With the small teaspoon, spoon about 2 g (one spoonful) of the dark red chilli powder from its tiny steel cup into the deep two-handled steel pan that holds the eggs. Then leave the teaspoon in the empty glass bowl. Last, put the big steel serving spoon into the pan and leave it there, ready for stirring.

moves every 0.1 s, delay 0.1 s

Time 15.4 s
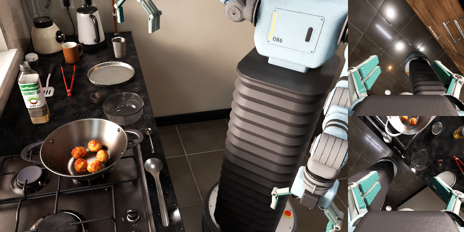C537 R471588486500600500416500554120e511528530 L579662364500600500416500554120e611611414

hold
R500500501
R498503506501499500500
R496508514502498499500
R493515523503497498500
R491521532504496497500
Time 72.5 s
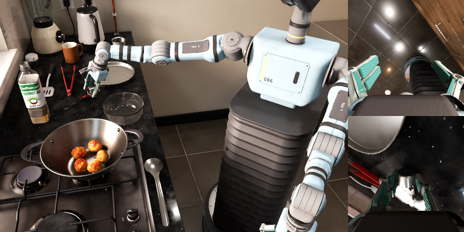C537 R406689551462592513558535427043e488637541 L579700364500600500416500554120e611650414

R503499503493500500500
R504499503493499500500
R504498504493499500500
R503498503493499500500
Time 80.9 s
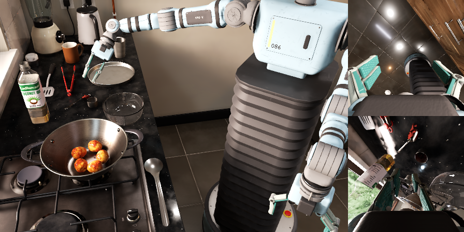C537 R411663537456573448587549496030e495608560 L579668364500600500416500554120e611617414

R497505505517490507500
R497505506516490506500
R497505507517490506500
R496504506516490506500
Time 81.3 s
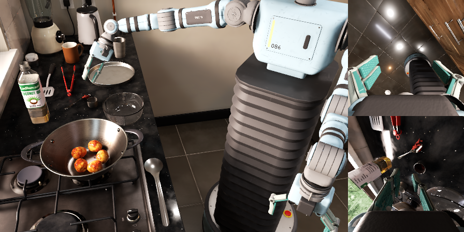C537 R409665540456580459581555521030e494608559 L579668364500600500416500554120e611617414

R496505506516490506500
R496505506516490506500
R496506506516490506500
R495506506516490506500
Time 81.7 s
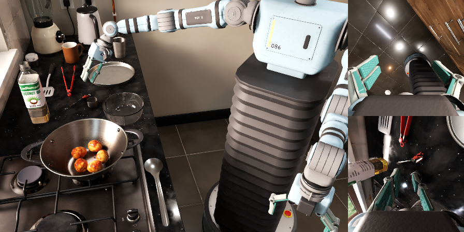C537 R408667542453584472571555545030e494609558 L579668364500600500416500554120e611617414

R495506506516490506500
R495505506516490507500
R495506506517490506500
R495506506517490506500
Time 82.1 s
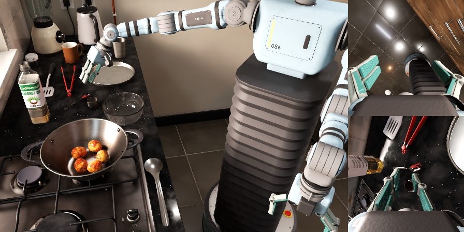C537 R406670545449584484557547567030e494611557 L579668364500600500416500554120e611617414

R495507505516490506500
R495508506516490506500
R495508506516490506500
R495508506516490506500
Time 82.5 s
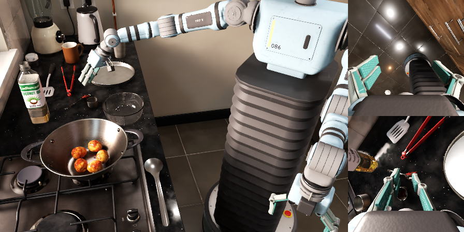C537 R403673547443582496543534584030e495614556 L579668364500600500416500554120e611617414

R495510505517489506500
R496512505516490506500
R496512505516490506500
R497513505514491506500
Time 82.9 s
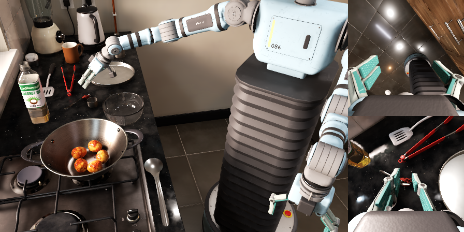C537 R401678549436577505527516595030e496618554 L579668364500600500416500554120e611617414

R498514504513492505500
R499513503510495504500
R500511502506497503500
R500506501503498502500
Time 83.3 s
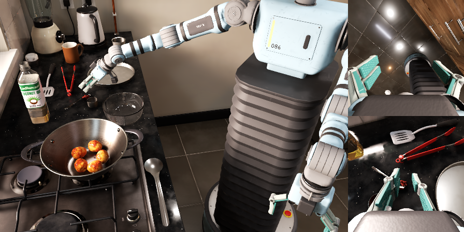C537 R401683551431571510516502599030e497623552 L579668364500600500416500554120e611617414

hold
hold
hold
R501501500
R501504500500501499500
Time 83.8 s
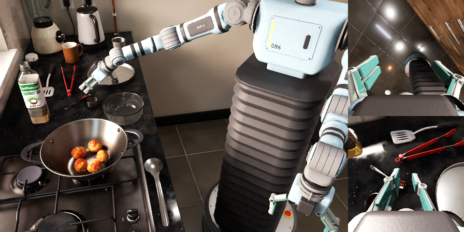C537 R401684551430570510515500599030e498624551 L579668364500600500416500554120e611617414

R501506500
R501506500
R501505500
R501504500
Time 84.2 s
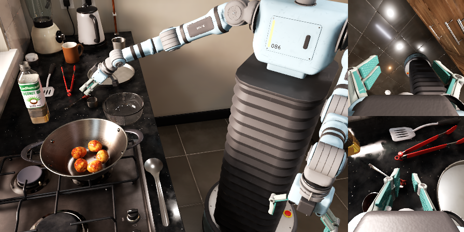C537 R401686551430571511515500599030e498625549 L579668364500600500416500554120e611617414

R500504500
R500503500
R500502500
R500502500
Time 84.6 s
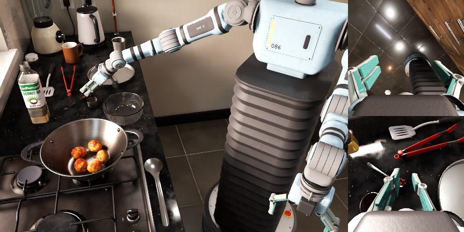C537 R401688551430571511515500599030e497626547 L579668364500600500416500554120e611617414

R501502500
R501502500
hold
hold
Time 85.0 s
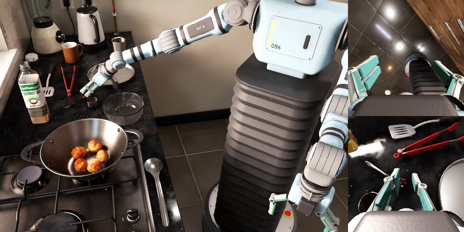C537 R401689551430571511515500599029e497626546 L579668364500600500416500554120e611617414

R501500501499500499500
R503500503499501498500
R504500504500501497500
R505500504500501497500
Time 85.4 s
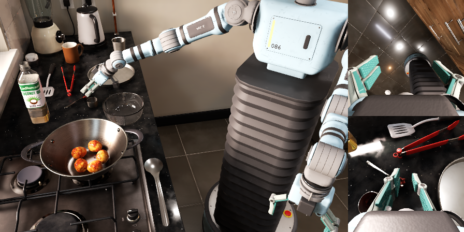C537 R402689552432572511516500599030e497626547 L579668364500600500416500554120e611617414

R504500503499501498500
R504500503499502498500
R505500503500502497500
R506500504500502497500
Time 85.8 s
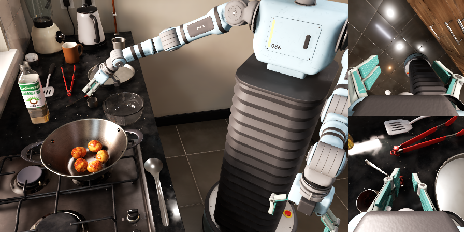C537 R403689553435575512518500598030e497625549 L579668364500600500416500554120e611617414

R508500505499503496500
R510500505498504495500
R511500505499505495500
R511500505499506495500
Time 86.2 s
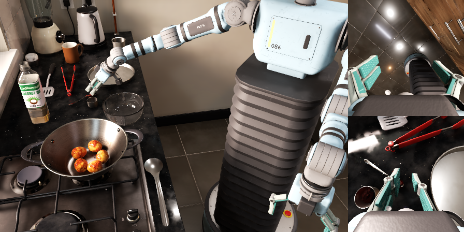C537 R407689555440579514523501597030e498624552 L579668364500600500416500554120e611617414

R511500504499505495500
R509500503499504496500
R506500502
hold
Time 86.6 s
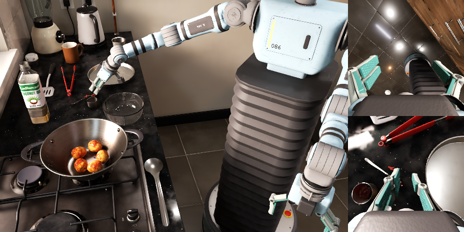C537 R411689557445582517530500595030e499623555 L579668364500600500416500554120e611617414

hold
hold
R500500500500501500500
hold
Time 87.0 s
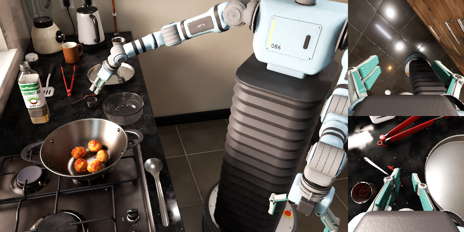C537 R411689557446582517530500595030e499623556 L579668364500600500416500554120e611617414

R501500500
R505500501499503498500
R510500502499506496500
R515500503498508495500
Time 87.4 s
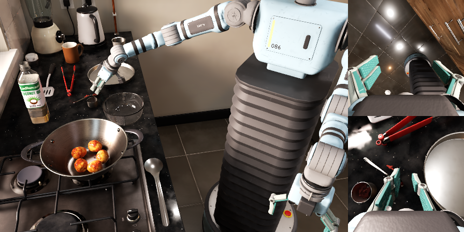C537 R412689557448583518533500594030e499622556 L579668364500600500416500554120e611617414

R517500503498509495500
R517500503498510495500
R517500502498511495500
R516500502497511495500
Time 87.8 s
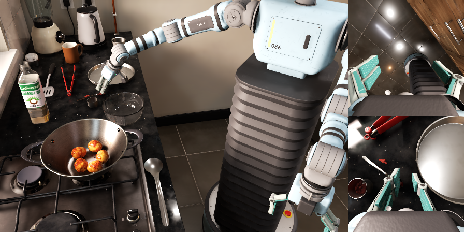C537 R419689558456587523545500589030e499620560 L579668364500600500416500554120e611617414

R515501501497511496500
R514500500498511496500
R513500501498511496500
R512500501498512497500
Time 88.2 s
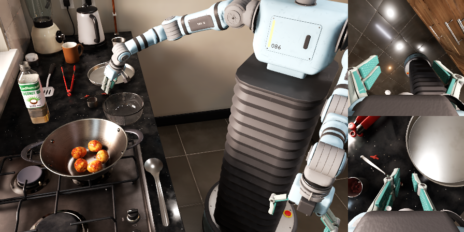C537 R425689559464590526559500581030e500618562 L579668364500600500416500554120e611617414

R512500500498512497500
R512500499498512497500
R513500499498511497500
R513500499498511498500
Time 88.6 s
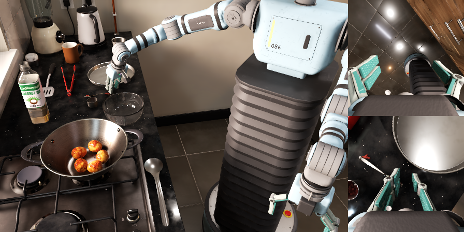C537 R430689559472592529572500570030e499618562 L579668364500600500416500554120e611617414

R512500500498512498500
R512500499498512498500
R512500499498511499500
R513500498499511499500
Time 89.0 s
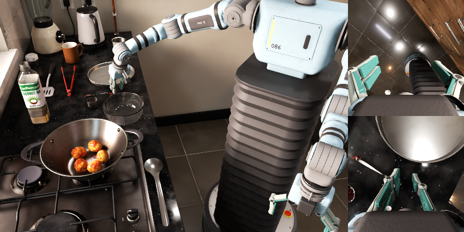C537 R435690558479593530582500557030e499617563 L579668364500600500416500554120e611617414

R513500499499512499500
R514500498499512499500
R514500498500511499500
R512500498500509499500
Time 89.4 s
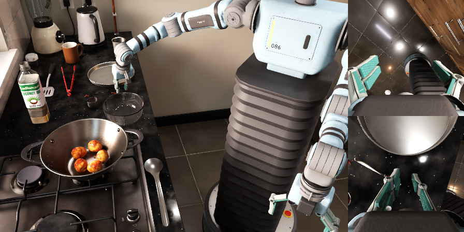C537 R440690558484593532590501543030e500615564 L579668364500600500416500554120e611617414

R509500498500508499500
R505500499
hold
R501500500
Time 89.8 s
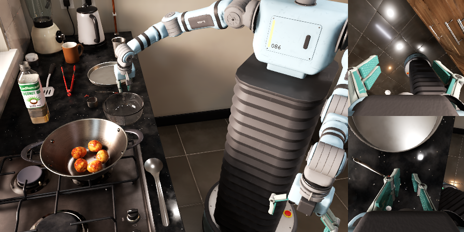C537 R443690557488593534594500535030e500615565 L579668364500600500416500554120e611617414

hold
hold
hold
hold
